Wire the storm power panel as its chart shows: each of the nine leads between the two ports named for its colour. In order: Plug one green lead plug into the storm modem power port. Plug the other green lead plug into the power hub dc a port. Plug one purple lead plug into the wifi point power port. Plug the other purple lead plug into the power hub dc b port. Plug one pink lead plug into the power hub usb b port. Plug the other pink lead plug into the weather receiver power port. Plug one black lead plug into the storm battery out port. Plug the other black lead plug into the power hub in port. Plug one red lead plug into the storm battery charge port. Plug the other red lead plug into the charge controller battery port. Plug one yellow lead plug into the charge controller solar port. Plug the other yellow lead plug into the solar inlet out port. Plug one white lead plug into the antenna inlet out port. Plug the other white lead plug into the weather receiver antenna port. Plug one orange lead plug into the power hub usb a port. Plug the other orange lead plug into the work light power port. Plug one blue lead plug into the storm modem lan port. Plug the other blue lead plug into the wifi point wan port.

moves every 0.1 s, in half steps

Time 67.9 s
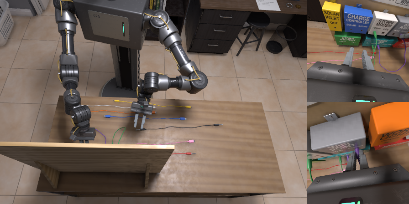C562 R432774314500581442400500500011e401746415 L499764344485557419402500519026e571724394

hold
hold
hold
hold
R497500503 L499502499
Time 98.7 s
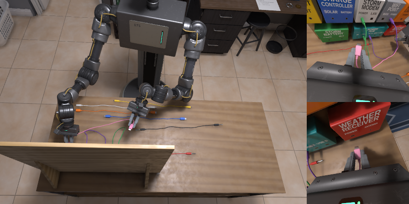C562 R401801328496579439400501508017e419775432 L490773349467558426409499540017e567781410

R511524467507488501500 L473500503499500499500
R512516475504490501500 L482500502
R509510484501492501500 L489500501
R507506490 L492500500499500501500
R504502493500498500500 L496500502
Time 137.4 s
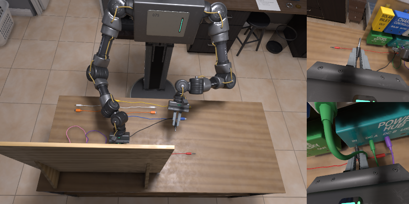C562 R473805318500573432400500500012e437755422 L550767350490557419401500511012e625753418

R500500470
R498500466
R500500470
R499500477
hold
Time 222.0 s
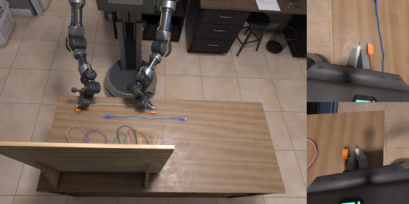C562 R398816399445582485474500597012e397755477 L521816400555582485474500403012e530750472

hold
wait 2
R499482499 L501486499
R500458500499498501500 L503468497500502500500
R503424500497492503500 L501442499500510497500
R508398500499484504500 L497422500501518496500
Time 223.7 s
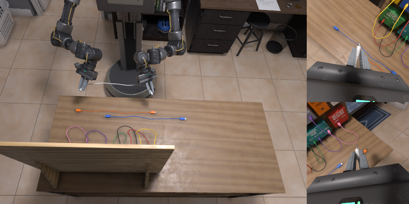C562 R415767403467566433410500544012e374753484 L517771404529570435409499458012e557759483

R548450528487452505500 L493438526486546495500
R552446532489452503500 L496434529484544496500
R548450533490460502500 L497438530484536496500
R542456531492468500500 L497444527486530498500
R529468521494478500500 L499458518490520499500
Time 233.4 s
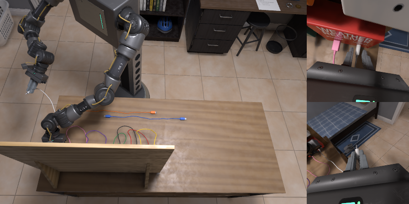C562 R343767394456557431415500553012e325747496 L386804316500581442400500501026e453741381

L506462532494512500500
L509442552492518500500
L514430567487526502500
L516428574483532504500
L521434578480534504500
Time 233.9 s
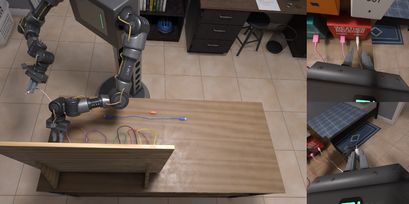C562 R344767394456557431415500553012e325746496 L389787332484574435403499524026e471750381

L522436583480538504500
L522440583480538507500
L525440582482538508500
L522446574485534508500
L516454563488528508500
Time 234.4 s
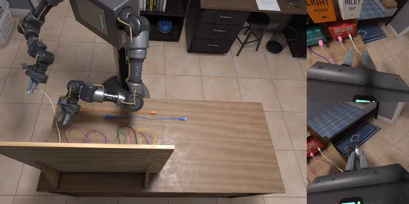C562 R344767394456557431415500553012e325746496 L396771354457561433416500554026e491751378

L509466543492520506500
L505480527496512504500
L502488515497508503500
hold
hold
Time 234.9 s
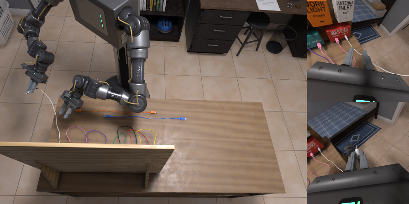C562 R344767394456557431415500553012e325746496 L397767359449557435421500561026e497746374

hold
hold
B500500503
B500500512
B501500524
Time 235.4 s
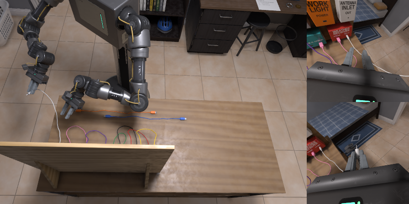C562 R346767392458557430414500551012e325746494 L400767358451557434420500559026e499747375

L503500500 B501500537
R503500497 L504500498 B500500549
B500500558
R506498500 B500500564
L501498501 B501500571
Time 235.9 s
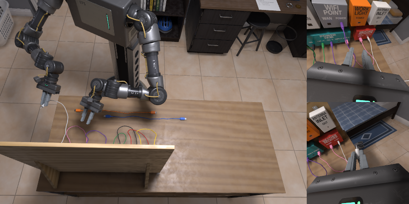C562 R372767372473557422405500532012e329746469 L432767350466557425409500541026e522747386

B501500574
L501500499 B501500576
B501500574
B501500570
B501500564
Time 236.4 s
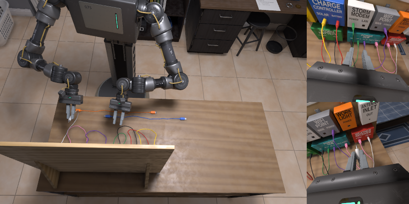C562 R407767356494557418400499507012e343746436 L471767349486557419401500517026e552747410

B501500556
B501500547
L497500500 B501500536
R497500500 B501499525
L497500500 B501499512
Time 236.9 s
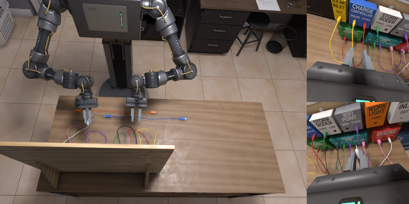C562 R432767350507557418400499491012e355746419 L496767355500557418400500500026e565747427

R494500500 L494500500
hold
hold
hold
L503500500
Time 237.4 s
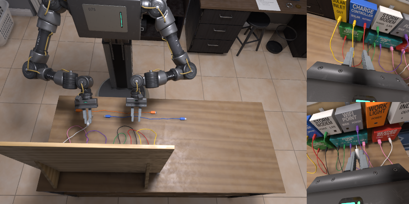C562 R432767350508557418400500490012e355746418 L496767354500557418400500500026e565747428

hold
hold
R483502489503502500500 L497494500 B500500500
R465504479507502501500 L499486501
R445508471513504501500 L499480501
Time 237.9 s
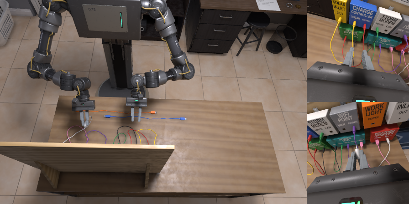C562 R427768346507561421400499491012e357752423 L496765354500557418400500500026e563750430

R429508465513506501500 L499476501
R415510463516508501500 L500472500
R405510459517508502500 L500470500
R403516461520508502500 L501470499
R405512459520508502500 L500468500
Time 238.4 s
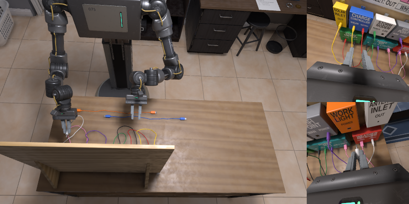C562 R403772336502573432400500497012e377767435 L496758354499557418400500500026e551763438

R417510460520506502500 L500470500
R432506459516506501500 L501474501
R446502461513504501500 L501478501
R462498465509502502500 L501482501
R475496471504500501500 L500486500
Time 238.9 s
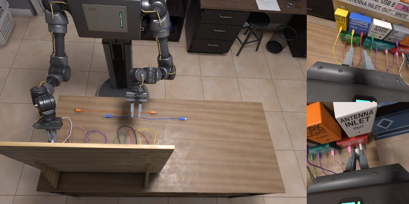C562 R388774326500581442400500500012e381761425 L496752355500557418400500500026e540768440

R483498477503500500500 L500488500e482504499
R491498483 L503490500e483504501
R495500490501500501500 L500496500
hold
L500498500
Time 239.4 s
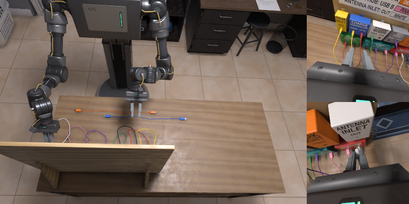C562 R386774323500582443400499500012e379758422 L496751354500557418400500500026e537768440

R500498500
hold
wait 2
R495500493
R492500488
R491498483
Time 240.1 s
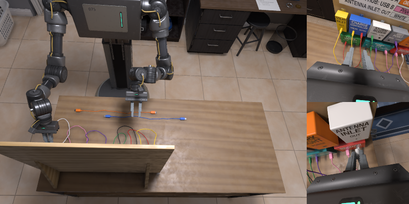C562 R385774322500582443400499500012e378757421 L496750354500557418400500500026e537768440

R492498482
R495498482
R499500483
R501498482
R502498480499500499500e488482484
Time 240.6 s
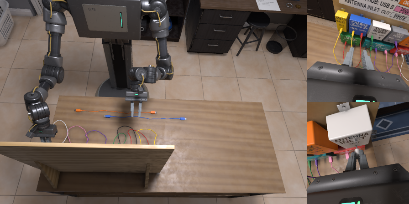C562 R384774317500582443400499500012e376753417 L496750355500557418400500500026e537768440

R500498476
R499498475
R499498477
R499498477
hold
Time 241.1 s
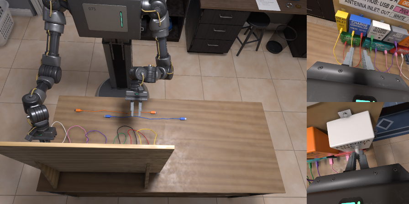C562 R384774314500583444400500500012e374750414 L496750355500557418400500500026e537769440

hold
hold
hold
hold
hold
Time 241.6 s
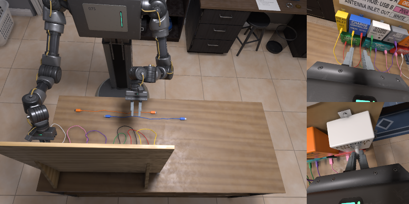C562 R384774314500583444400500500012e374749414 L496750355500557418400500500026e537769440

hold
hold
R500498492
R499498499
R500498503
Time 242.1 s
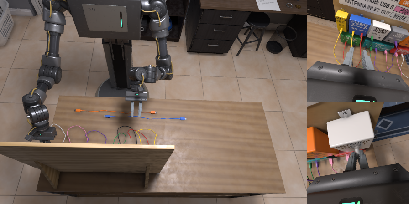C562 R384774314500582443400500500012e374751415 L496750354500557418400500500026e537769440

R500498506
hold
R502496504500500500500
R500496506
hold
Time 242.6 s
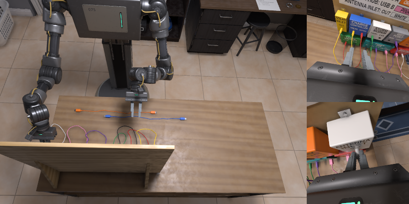C562 R384774314500582443400500500012e374751416 L496751354500557418400500500026e537769440

R500496506500500500514
hold
R500496506
hold
R502498504
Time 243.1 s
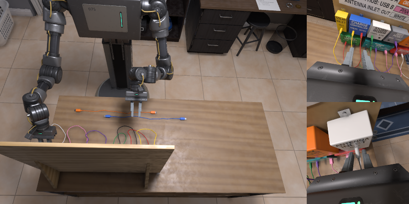C562 R384773315500582443400500500026e374751416 L496750355500557418400500500026e537769440

R506488511496500502500
R513474528489502501500
R526456551480506501500
R542446573472506501500
R558446582469506501500
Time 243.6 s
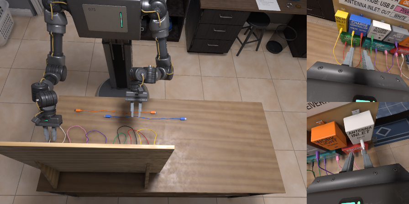C562 R391763328497571429400499504026e376761426 L496750354500557418400500500026e537769440

R565456583469506501500
R569464585473500500500 L499500499
R566470585482496499500
R557470574490494499500 L499500499
R547472562496492499500
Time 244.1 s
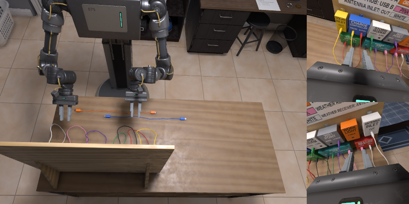C562 R407753349498557418400500503026e361763435 L495750354500557418400500500026e537768440

R532478542500494500500
R517486526501496501500
R505494513
L499500499
hold
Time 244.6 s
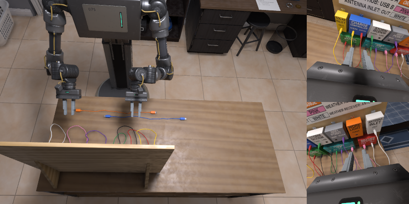C562 R411751354500557418400500500026e369768439 L496750354500557418400500500026e537768440

hold
B499500500
B493500500
B481500500
B467500499
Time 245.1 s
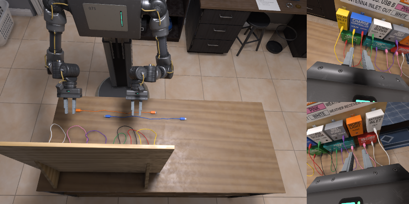C562 R411752358500558418400499500026e369768443 L496751358500558418400500500026e537768444

B455500498
B446500497
B441500498
B440500498
B441500499
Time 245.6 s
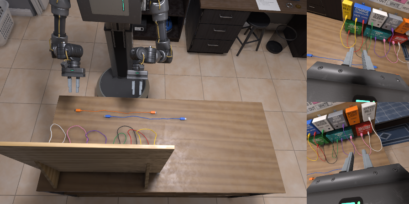C562 R411751390499557418400500500026e369768472 L496751390500557418400500500026e537768473

B448500499
B457500500
B467500500
B481500500
R500504492
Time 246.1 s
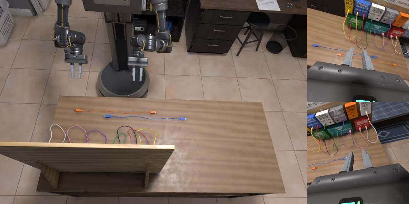C562 R410750410499557418400499501026e368768493 L495750409500557418400500500026e537768494

hold
hold
hold
hold
hold
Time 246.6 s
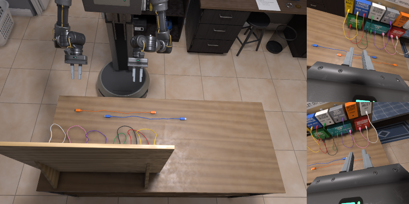C562 R410750409499557418400499500026e368768493 L495750408500557418400500500026e537768494

hold
hold
R498514493503508500500 L505512494501492501500
R495528487507516498500 L514526491503482500500
R492546476511528497500 L526546483506470500500
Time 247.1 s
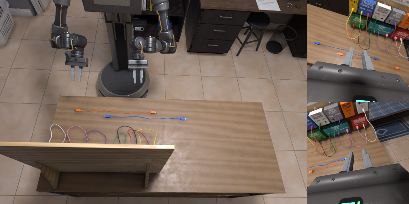C562 R410755406493560420400500509026e365765490 L497754407507558419400500491026e543765490

R490562469514540497500 L534564474509458502500
R484570467514546497500 L538570473509452502500
R484570470515548495504 L537568474509452502504
R486566474514548494500 L536566476507452504500
R489564476512548492507 L534566477507452504506
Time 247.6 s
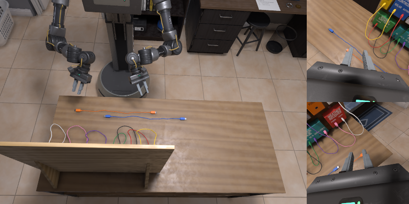C562 R406773398464570438414500551033e366756477 L508773399539564434414500448032e548754478

R488566478510548492500 L534566477507454504500
R488566478510548492500 L530566476507454507500
R486566479508548491500 L529568477507454507500
R488568481508546491503 L526568478505454507503
R488570484507546490500 L525570479505454507500
